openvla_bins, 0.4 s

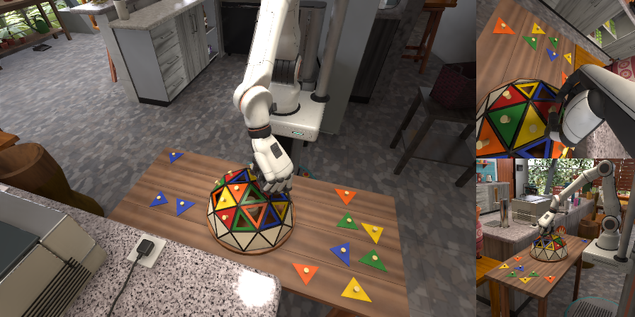R 88 88 780, -24 67 71, 73 60 -32, 12, tips 25 43 155, 24 91 157, 9 62 104, -14 57 92, -31 57 80. Base. Camera 789, -4 -71 -70

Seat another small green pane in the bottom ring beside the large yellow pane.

172 120 111 128 143 126 24 128 128 128 128 128 128 128 128 129 128 128 129 128 128 130 128 128 128
